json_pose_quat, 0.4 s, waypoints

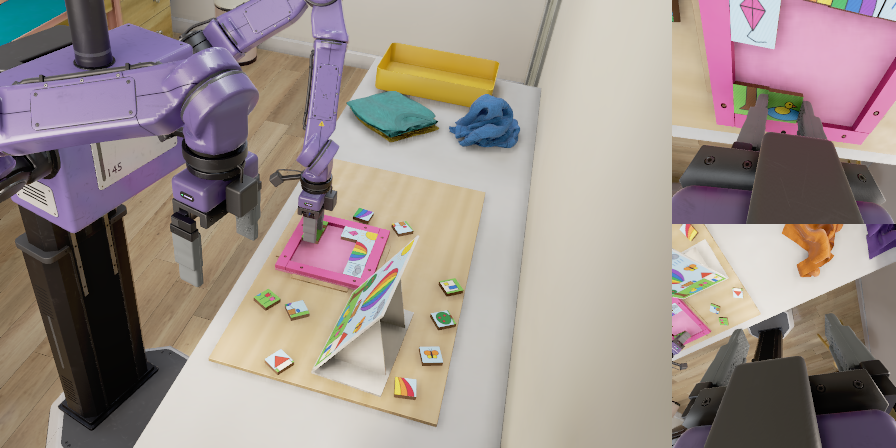R 530 -246 1254, 0 0 -100, 0 -100 0, 94. L 334 295 838, 0 0 -100, 25 -97 0, 38. Base. Camera 936 -708 1781, -37 69 -62, 85 52 7
{"right": {"position": [0.530, -0.246, 1.254], "rotation": [0.000, -1.000, 0.000, -0.001], "gripper": 0.094}, "left": {"position": [0.334, 0.295, 0.838], "rotation": [0.002, -0.992, -0.127, 0.000], "gripper": 0.038}, "base": [0.000, 0.000, 0.000]}

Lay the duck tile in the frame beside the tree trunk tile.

{"right": {"position": [0.530, -0.247, 1.255]}, "left": {"position": [0.335, 0.295, 0.836], "rotation": [0.002, -0.991, -0.132, -0.001], "gripper": 0.051}}
